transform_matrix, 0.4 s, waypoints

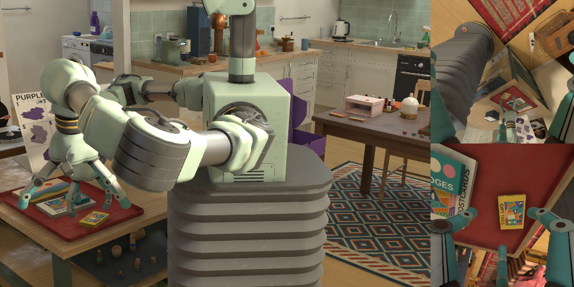R 434 -202 945, 1 0 -100, -50 86 -1, 97, tips 0 -57 147, 49 28 147, -49 28 147. L 378 243 1169, 0 -21 -98, 86 49 -10, 142, tips 0 109 127, 95 -55 129, -95 -55 129. Base. Camera 216 1235 1587, -10 -95 -30, -99 10 3
right matrix: -0.864 -0.504 0.006 0.434 -0.504 0.864 -0.004 -0.202 -0.003 -0.006 -1.000 0.945; gripper: 0.097; thumb: 0.000 -0.057 0.147; index: 0.049 0.028 0.147; middle: -0.049 0.028 0.147
left matrix: -0.502 0.865 0.002 0.378 0.846 0.491 -0.210 0.243 -0.182 -0.104 -0.978 1.169; gripper: 0.142; thumb: 0.000 0.109 0.127; index: 0.095 -0.055 0.129; middle: -0.095 -0.055 0.129
base: 0.000 0.000 0.000

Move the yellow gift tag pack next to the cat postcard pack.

right matrix: -0.832 -0.555 -0.003 0.423 -0.555 0.832 0.001 -0.183 0.002 0.002 -1.000 0.930; gripper: 0.098; index: 0.049 0.029 0.147; middle: -0.049 0.029 0.147
left matrix: -0.502 0.865 0.002 0.378 0.845 0.491 -0.211 0.244 -0.183 -0.104 -0.978 1.169; middle: -0.095 -0.055 0.128
